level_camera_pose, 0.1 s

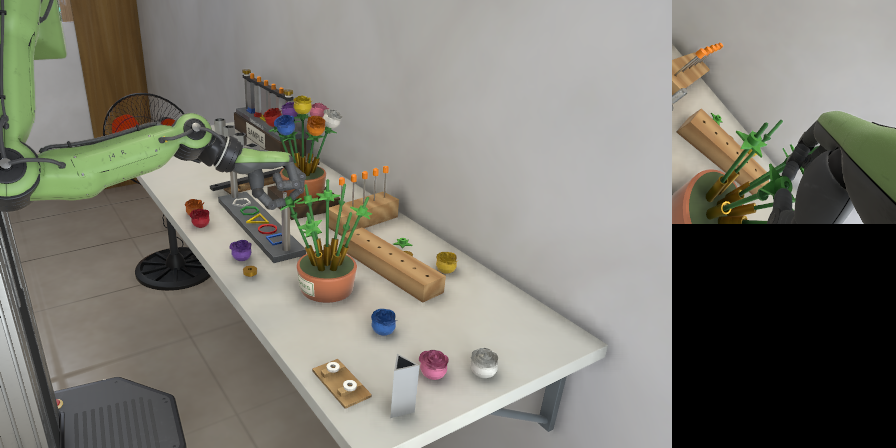R -75 462 1002, 47 87 -16, 80 -35 48, 3, tips 18 33 106, 19 59 108, 7 45 63, -10 43 56. Base. Camera 1492, 1 45 89, 100 -2 0
R481616501547587484580465548003t500500500i500500500m500500500r500500500 B500500500

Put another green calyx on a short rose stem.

R482617500547587484580465548000t501504498i501494497
